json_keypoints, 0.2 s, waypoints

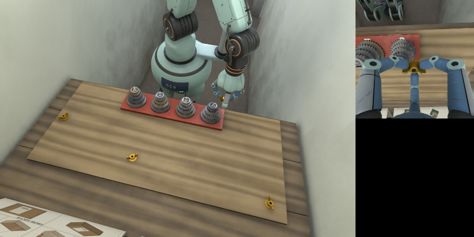R 240 248 127, 1 1 -100, 52 85 1, 24, tips 0 -22 132, 17 10 133, -17 9 133. Base. Camera 805 176 730, -58 -11 -81, -24 97 3
{"arm": {"points": [239.4, 246.2, 247.3, 228.6, 228.8, 127.0, 251.7, 266.5, 127.6], "thumb": [0.0, -21.5, 132.3], "index": [16.8, 9.5, 132.5], "middle": [-16.9, 9.5, 132.6]}, "base": [0.0, 0.0, 0.000]}

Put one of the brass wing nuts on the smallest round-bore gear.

{"arm": {"points": [247.1, 214.4, 249.4, 238.0, 204.0, 129.3, 257.4, 226.4, 129.5], "thumb": [0.0, -15.1, 128.8], "index": [7.4, 4.0, 125.9], "middle": [-7.4, 3.9, 126.1]}, "base": [-0.2, -0.2, 0.000]}
